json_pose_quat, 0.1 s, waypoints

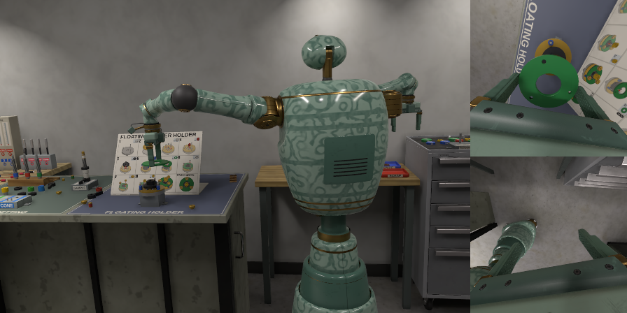R 320 -476 224, 0 0 -100, 0 -100 0, 110. L 217 676 187, -1 1 -100, 98 -18 -1, 107. Base. Camera -1421 539 511, 97 -12 -20, -13 -99 -6
{"right": {"position": [0.320, -0.476, 0.224], "rotation": [0.001, 1.000, 0.000, 0.000], "gripper": 0.110}, "left": {"position": [0.217, 0.676, 0.187], "rotation": [0.004, -0.767, -0.641, 0.000], "gripper": 0.107}, "base": [0.000, 0.000, 0.000]}

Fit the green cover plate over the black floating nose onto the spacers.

{"left": {"position": [0.221, 0.649, 0.141], "rotation": [0.002, -0.770, -0.638, 0.001], "gripper": 0.097}, "base": [-0.001, 0.001, -0.001]}
